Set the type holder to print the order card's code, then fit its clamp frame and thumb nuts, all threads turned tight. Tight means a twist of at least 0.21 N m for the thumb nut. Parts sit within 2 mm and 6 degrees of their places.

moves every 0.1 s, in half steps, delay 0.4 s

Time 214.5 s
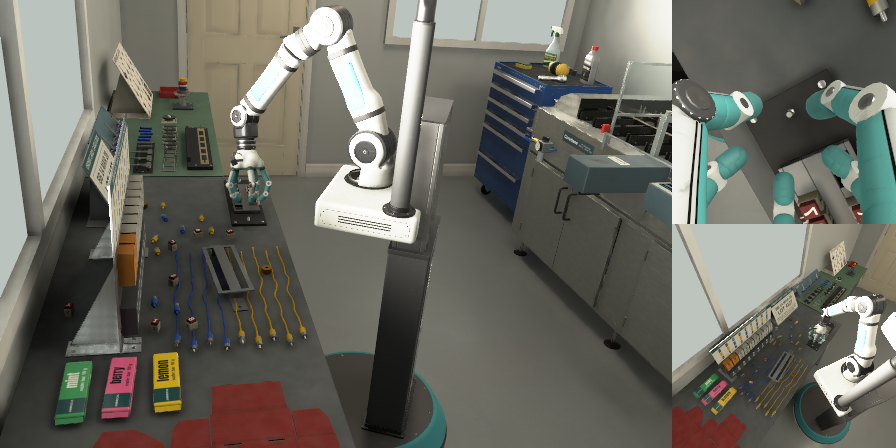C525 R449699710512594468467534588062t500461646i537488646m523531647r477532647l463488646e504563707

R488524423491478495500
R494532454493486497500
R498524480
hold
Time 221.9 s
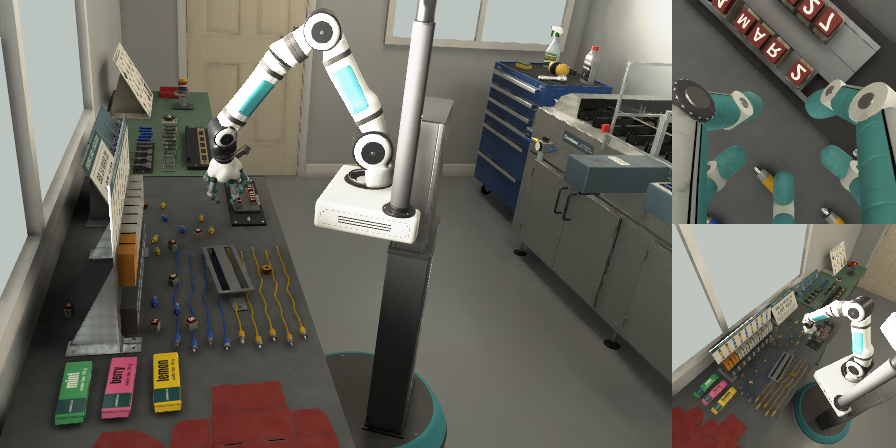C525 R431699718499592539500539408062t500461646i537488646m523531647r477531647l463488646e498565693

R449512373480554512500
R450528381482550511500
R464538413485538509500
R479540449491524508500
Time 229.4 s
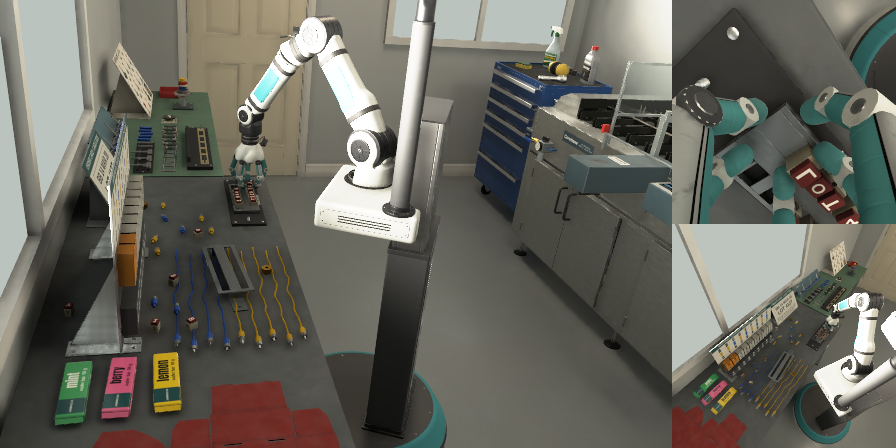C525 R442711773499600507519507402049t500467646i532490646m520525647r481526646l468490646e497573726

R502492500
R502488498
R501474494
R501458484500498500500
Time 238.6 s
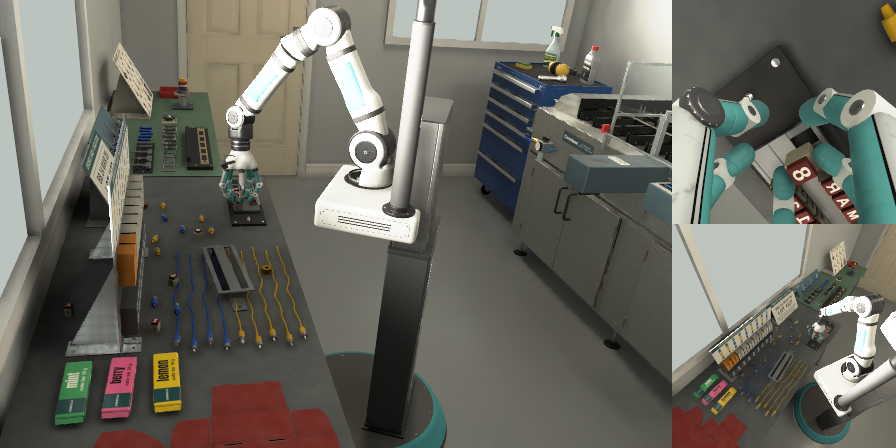C525 R442702719504598483478518596047t500469646i530490646m519526646r481526646l470490646e503564706

hold
hold
hold
R500506502500498502500m498499499
R500514502500494502500
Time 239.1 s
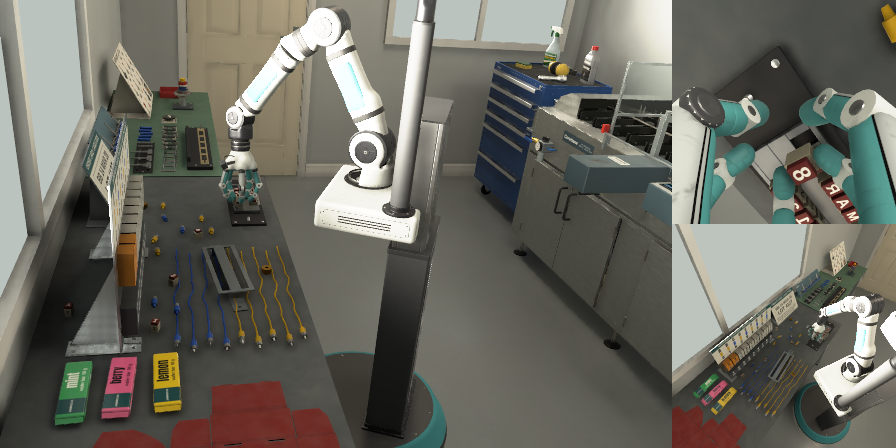C525 R442702718504598483478518596048t500469646i530490646m519526647r481526647l470490646e503564706

R502518502r503500499
R502518502500498500500
R502518502
R502518500
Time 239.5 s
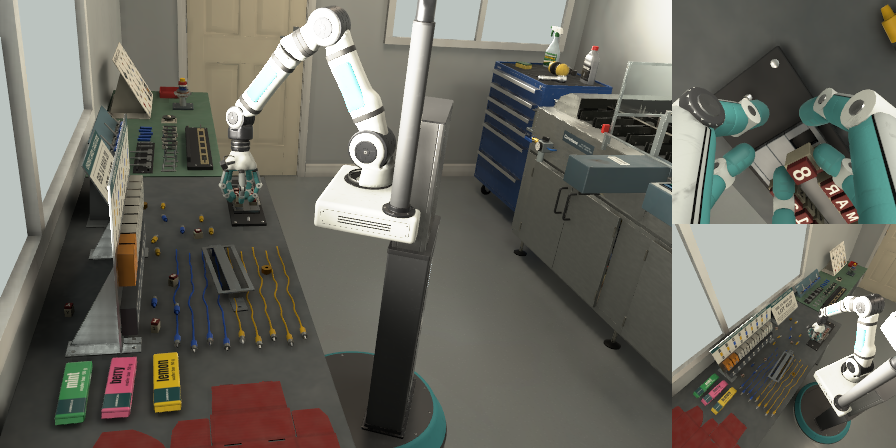C525 R442702719504598483477518596048t500469646i530490646m519526647r481526647l470490646e502564706

R502514500r502499500
R502510502
R502506502
R502504502
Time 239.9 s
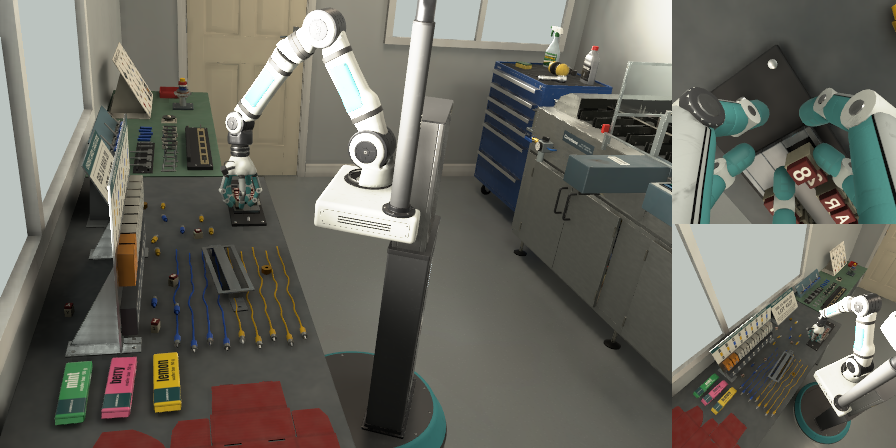C525 R442707719504598483475518595048t500469646i530490646m519526647r481526646l470490646e499566707

hold
hold
Rm499500500r503499499
hold
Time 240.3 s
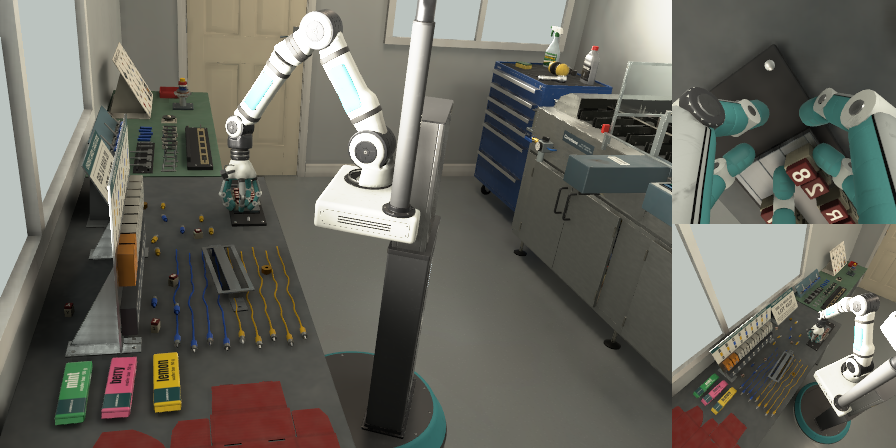C525 R442709719504598483475517595047t500469646i530490646m518526646r481526647l470490646e497567708

Rt500498500i502499500m500502500r503501499l498499500
R502498498t500494500i505498500m503505500r500505499l495498500
R503498495t500491500i508497500m506509500r497509499l492497500
Rt500489500i510497500m508512500r494513500l489497500
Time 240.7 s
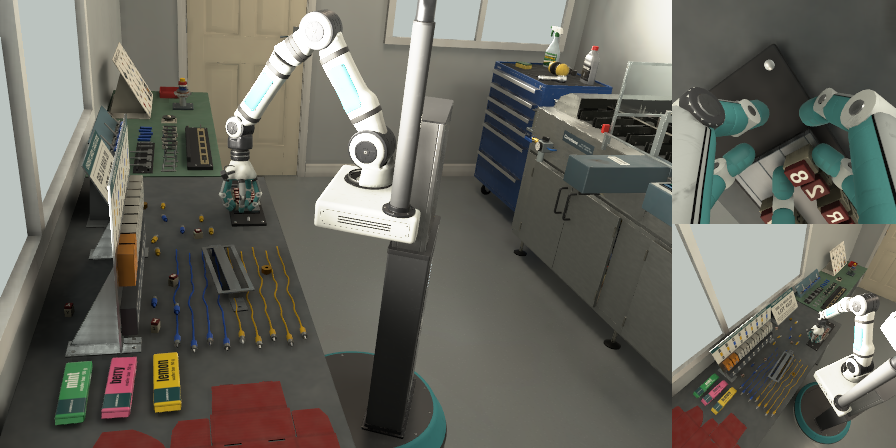C525 R442710719504598483475517595047t500469646i530490646m518525646r481526647l470490646e497567708

R502498498t500489500i511496500m508510500r491515500l488497500
R502496500t500489500i512496500m507509500r491511500l488496500
R502494500t500489500i512496500m507508500r490511500l488496500
R504492501t500488500i512496500m507509500r489512500l489496500
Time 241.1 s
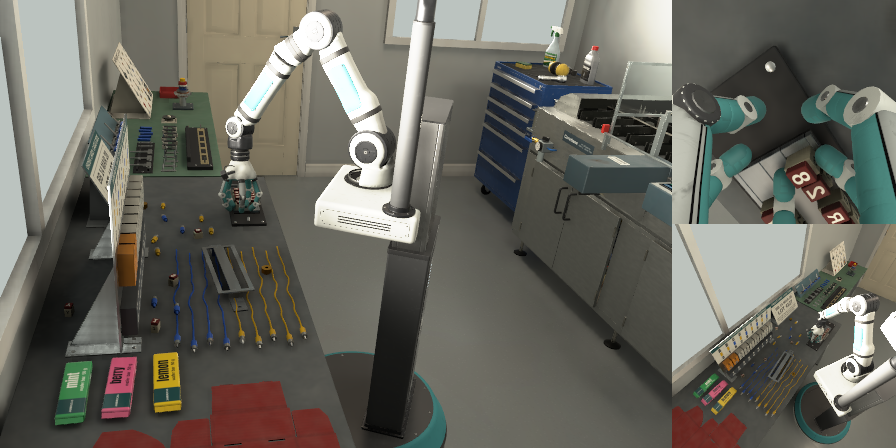C525 R442710718504598483475517595056t500463646i534489646m520529646r480529646l466489646e497567708

R504488499t500488500i512496500m507510500r487514499l489496500
R504474497500498500500t500488500i512496500m507510500r486515499l489496500
R503458485500494500500t500489500i512496500m507510500r487515499l488496500
R505444450500480500500t500489500i511497500m507510500r487516498l488496500
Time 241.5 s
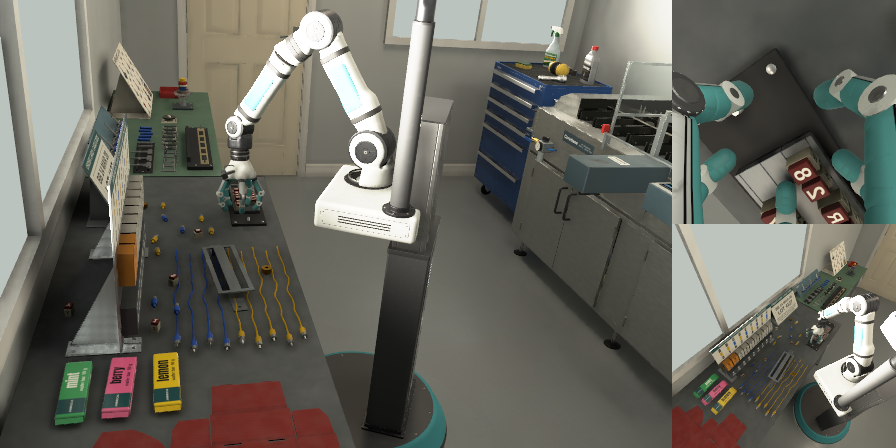C525 R442709718504598483475517595085t500450646i547484646m529540646r471542646l453485647e498567707

R507440411500466502500t500489500i511497500m507510500r495507500l488496500
R510460383500458502500t500487500i511497500m507510500r498503501l488497500
R511484368500452502500i512496500m507510500r499502502l489497500
R510498364498450502500t500489500i512496500m507509500r497505502l489497500
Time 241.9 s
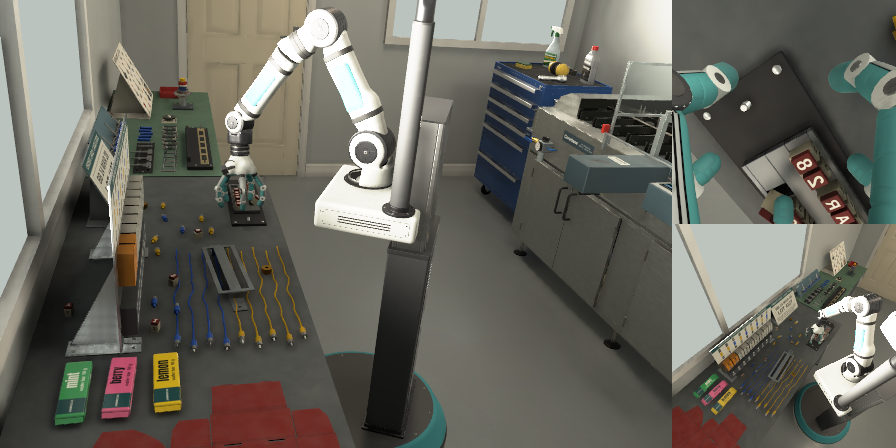C525 R442705717504599483474517595112t500437647i559481647m536550646r460555646l442481647e502564705

R509498366498450502500t500488500i511496500m507509500r496507501l489496500
R511498366498450502500t500492500
R510500364498450502500t500496500r498503500
R510500364496450503500t500499500i501500500
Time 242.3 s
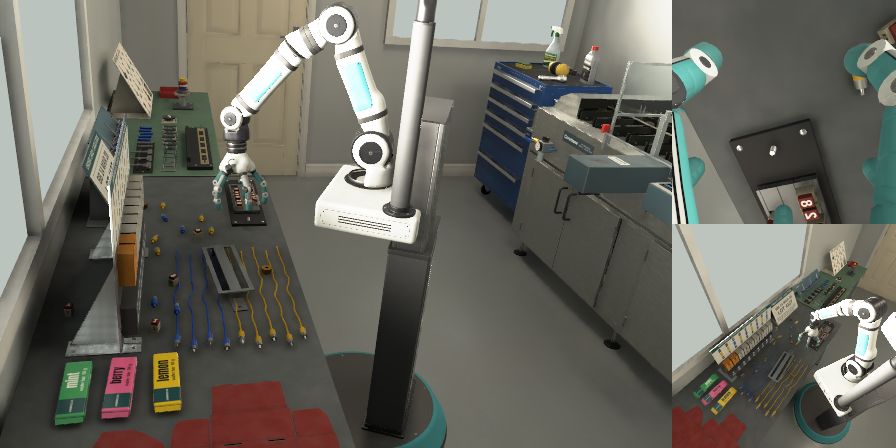C525 R444696697507599486450516585140t500423647i572477647m545562647r452565645l427476647e509560695

R511500366496450503500
R511498366496450503500
R510498364496450503500
R510500364496450503500
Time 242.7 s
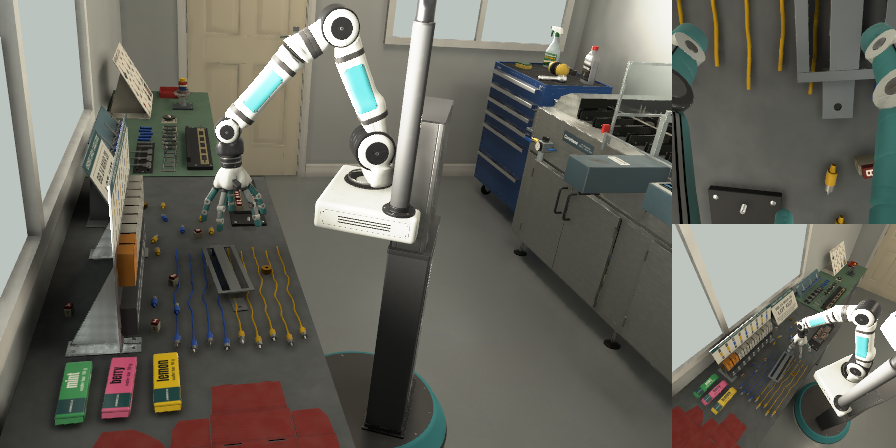C525 R445695667511599490422514561158t500411647i585472647m553572647r448572647l415472647e508560685

R508500364496450503500
R508500362494448501500
R503502359494448501500
R494506353496450499500
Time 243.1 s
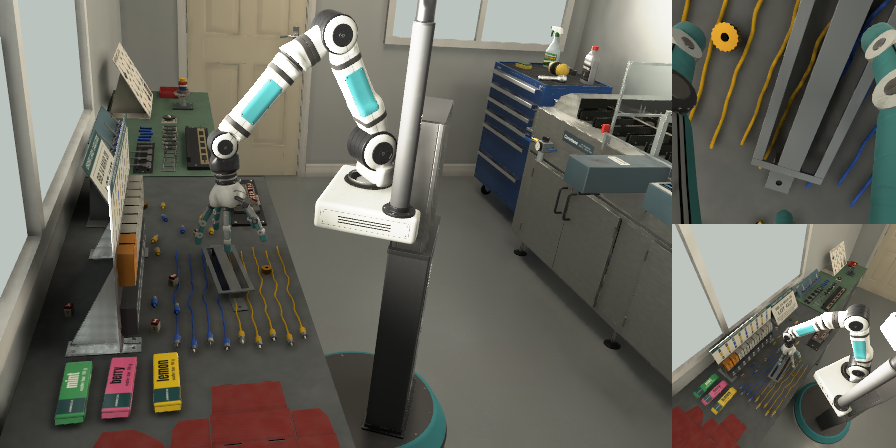C525 R448695634512599494404513523158t500410647i585472647m553573647r447573647l414472647e506563673

R484510351495452497500
R479512358493456497500
R477512368493460497500
R472514389495466497500
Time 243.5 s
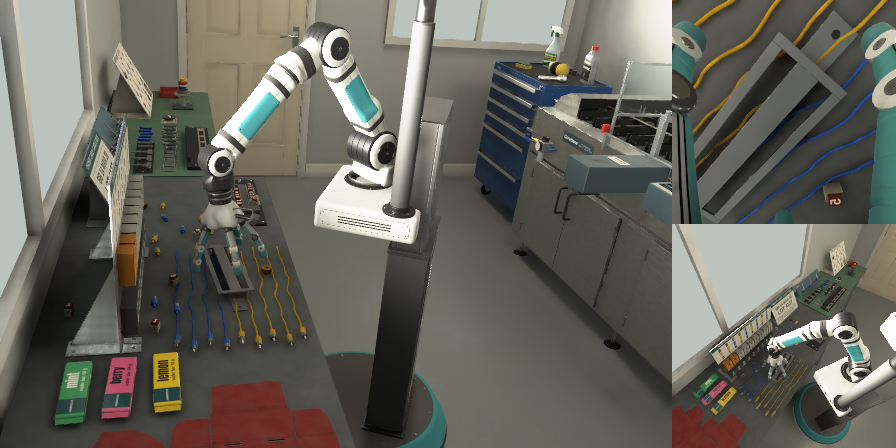C525 R449696604512599497402512485158t500410647i585472647m553573647r447573647l414472647e502570659

R466518413497476496500
R465518439497488496500
R467514465497496496500
R475508484497500496500
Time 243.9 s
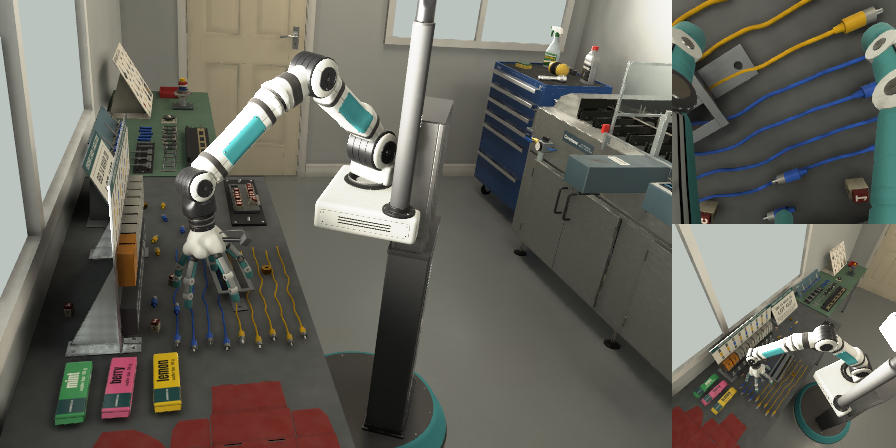C525 R444698573516599499413513452158t500410647i585472647m553573647r447573647l414472647e494587641

R486504492
R495500497
hold
hold
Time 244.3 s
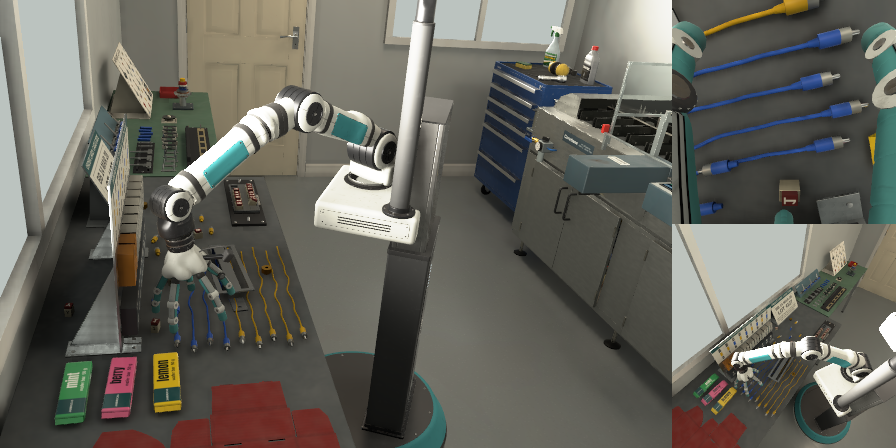C525 R438702559519598501420516442158t500410647i585472647m553573647r447573647l414472647e488604631

hold
hold
hold
R505498503
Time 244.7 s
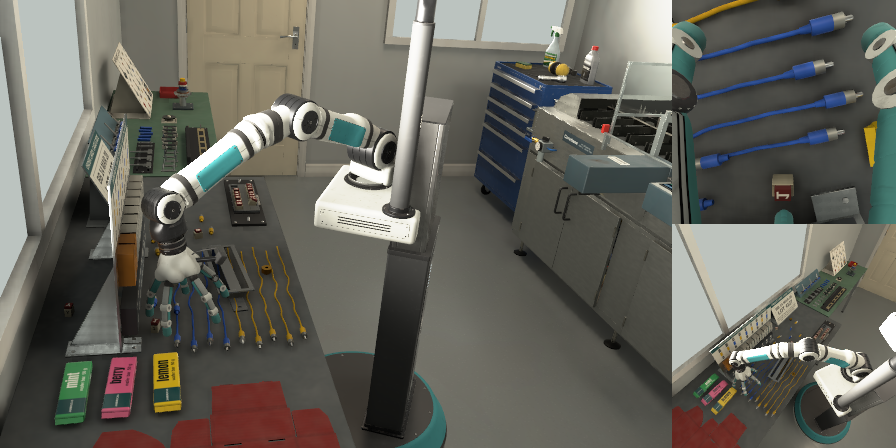C525 R435703557520598500420516443158t500410647i585472647m553573647r447573647l414472647e486608630

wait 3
R496502499
R491508495
R489512498
R492514499
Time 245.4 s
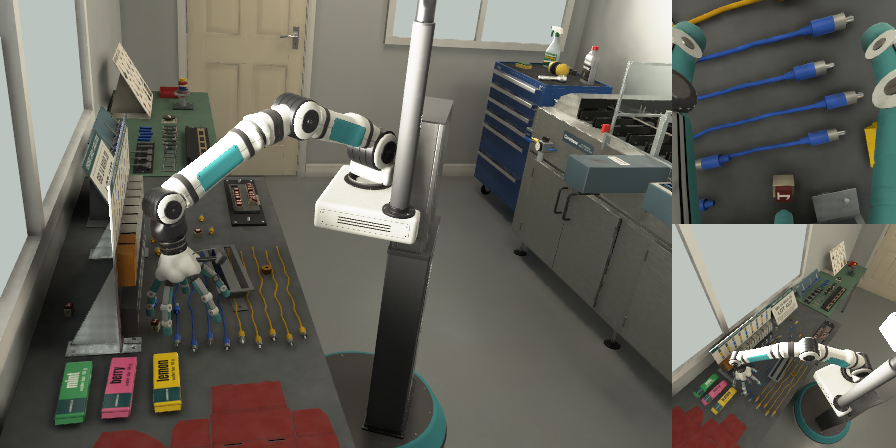C525 R435703557520598500420516443158t500410647i585472647m553573647r447573647l414472647e487607631

R496518503
R502520502
R502520502
R502518502
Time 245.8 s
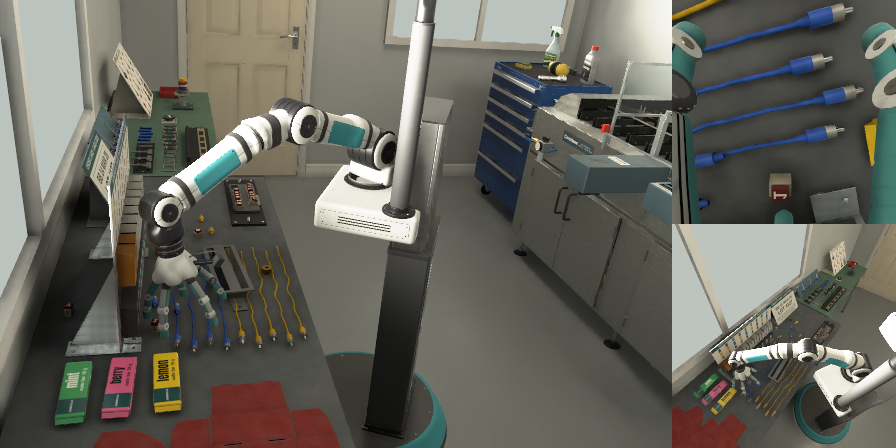C525 R434704557520598500420516443158t500410647i585472647m553573647r447573647l414472647e485611630

R502510502
R502504502
R505502503
R507500503
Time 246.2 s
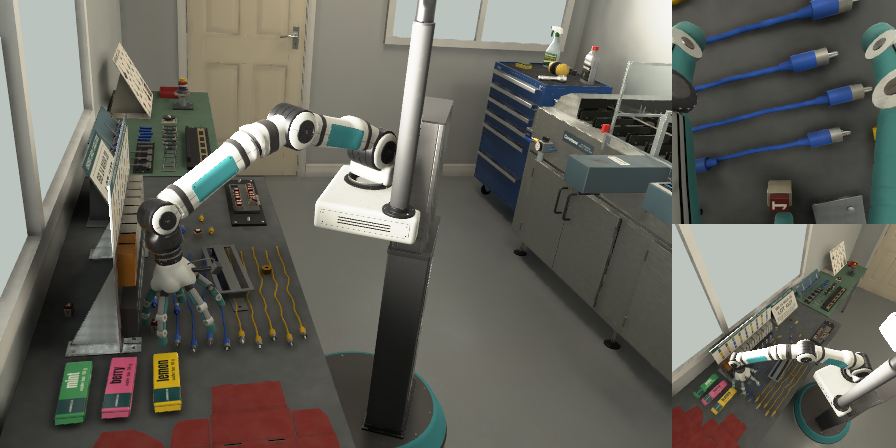C525 R433709556520598500420516443158t500410647i585472647m553573647r447573647l414472647e484614629

R513496504500500498500
R519494505
R521494506499500496500
R524494508
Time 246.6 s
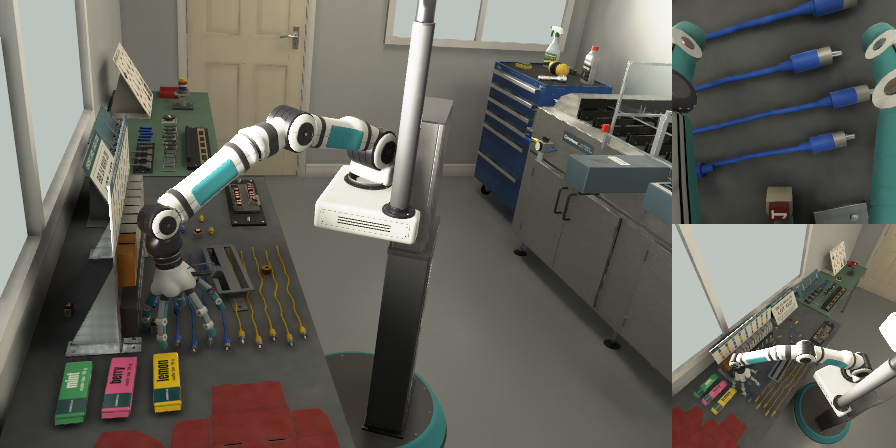C525 R433712557520598500420516443158t500410647i585472647m553573647r447573647l414472647e484615629

R524496508499500496500
R523494506
R519496507
R517496505502500498500
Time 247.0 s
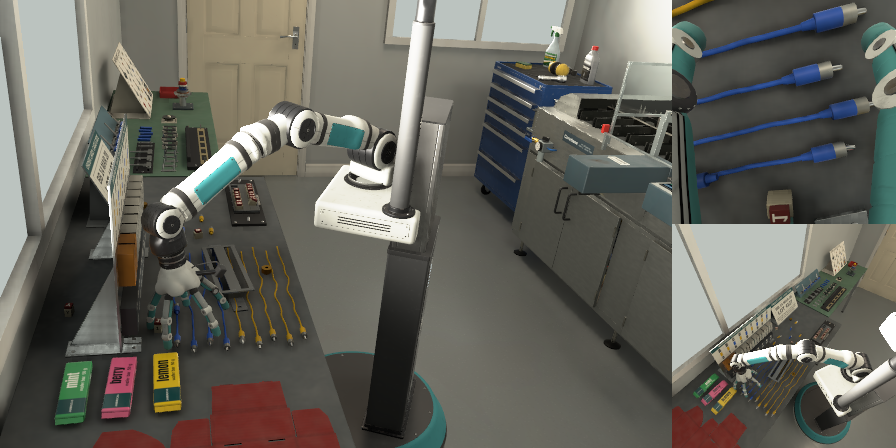C525 R436711557522598499420517443158t500410647i585472647m553573647r447573647l414472647e485612629

hold
hold
hold
R496492503t500504500i497501500m498497500r502497500l503501500
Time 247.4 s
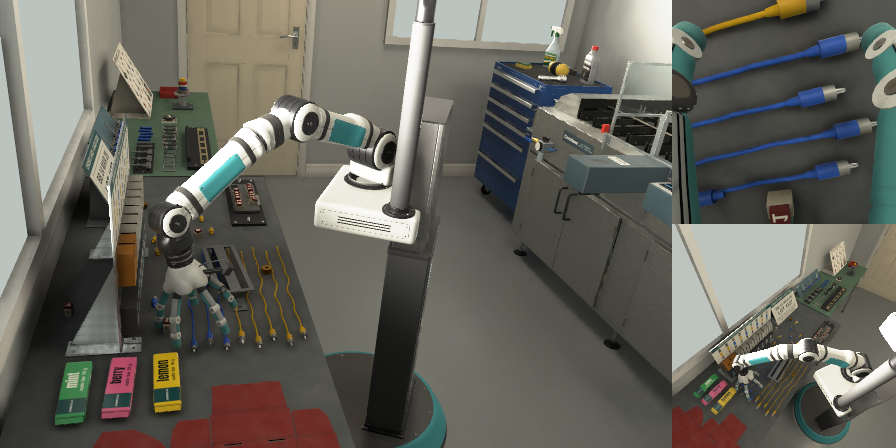C525 R440711558523597499420519443158t500410647i585472647m553573647r447573647l414472647e487608630

R492486499t500507500i493502500m496495500r504494500l507502500
R492474499t500510500i491503500m494492500r506492500l509503500
R494466499t500511500i490503500m494492500r506491500l510503500
R496464501t500509500i490503500m494491500r507491500l510503500
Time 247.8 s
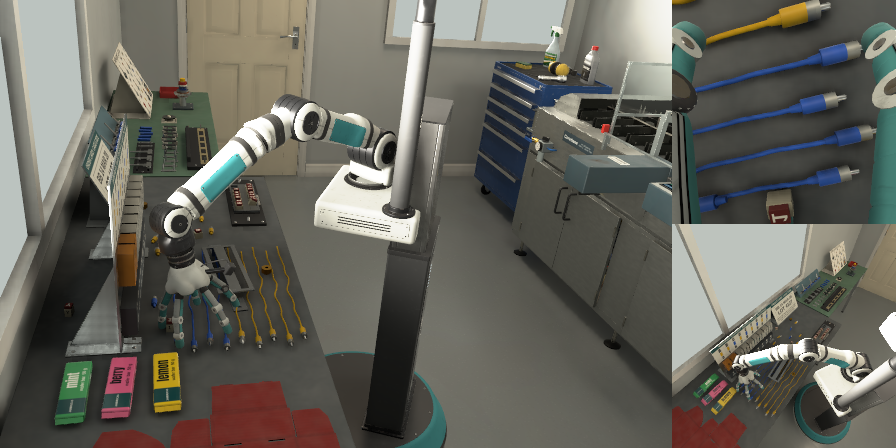C525 R441710558524597500421520443158t500410647i585472647m553573647r447573647l414472647e487608630

R498472500t500506499i490503499m494491499r507491499l509503499
R500482502t500505499i490503499m494491499r507491499l509503499
Rt500505500i490503500m494491500r506491500l510503500
R500496502500504502500t500507500i490503500m494492500r506491500l510503500
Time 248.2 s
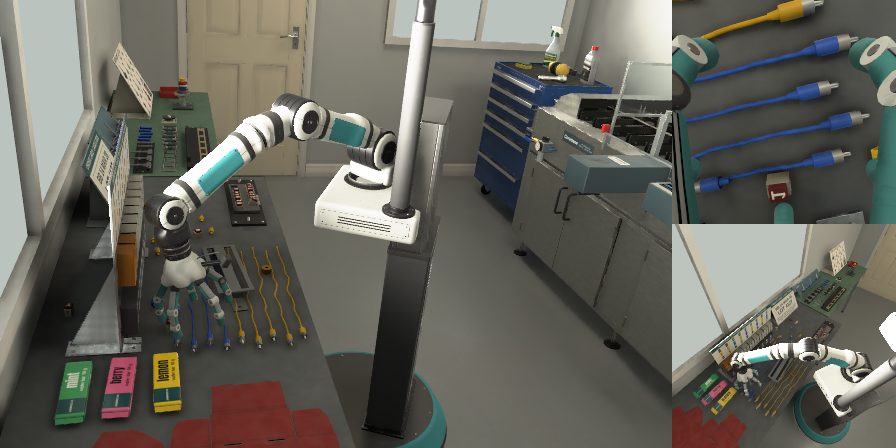C525 R439705558524597500420520443141t500422647i575476647m546563647r454563647l425476647e487608630

R498498502500506502500t500508500i489504500m493491500r507491500l511504500
R498498502500508502500t500508500i489504500m493491500r507490500l511504500
R497498505502510502500t500509500i489504500m493490500r507490500l511504500
R497498505502510502500t500509500i489504500m493490500r507490500l511504500
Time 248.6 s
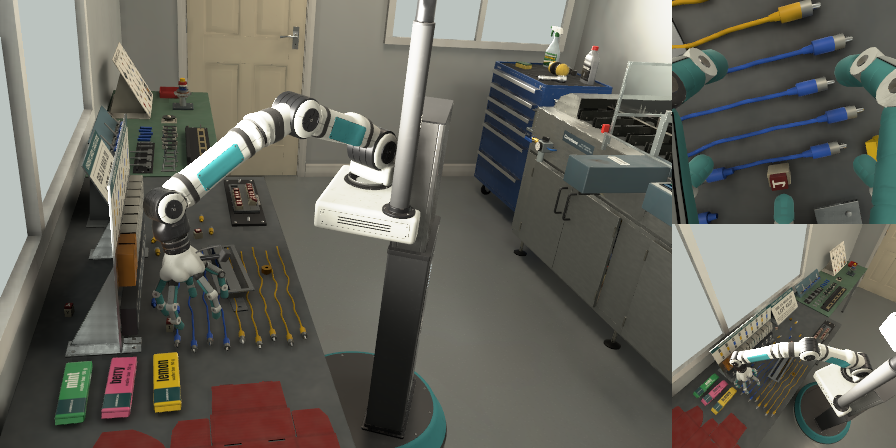C525 R438702558524597500420520443119t500429646i563479647m539553646r462553646l437479647e487607631

R497500505502510502500t500509500i489504500m493490500r507490500l511504500
R497500505503510504500t500509500i489503500m493491500r507491500l512504500
R494498503503510504500t500509500i495501500m497496500r503496500l505501500
R494498503502510502500t500510500i495501500m497496500r503497500l505501500
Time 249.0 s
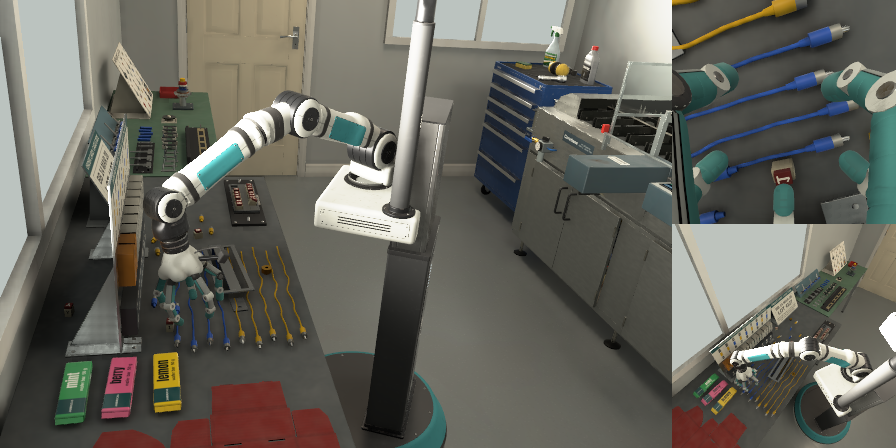C525 R437702558523597499416519449094t500439647i550484647m531543647r469542646l449483647e487606631

R495500505502512502500t500511500i497501500l503501500
R497502505503510504500t500502500i495502499m497496499r503496499l505502499
R496500503503510504500t500510498i483506495m490486495r510486495l518506495
R496502503502510502500t500502500i499500500m499500500r500500501l501500500
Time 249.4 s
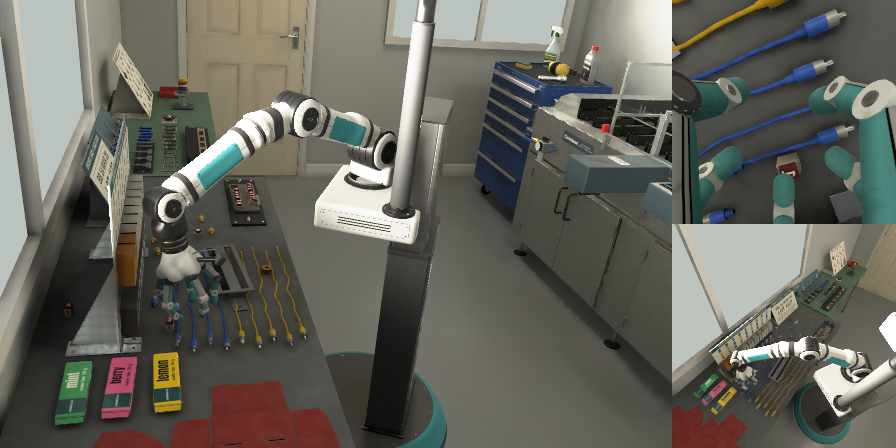C525 R436703559521598500412519456073t500450647i540487647m525534647r476533646l460487647e487606631

R495502505502510502500t500503500i499500500m499499500r500499500l501500500
R495502505502510502500t500500501i508497502m505507502r495507502l492497502
R496502503502512502500m503504501r497504501
R496504503504512501500
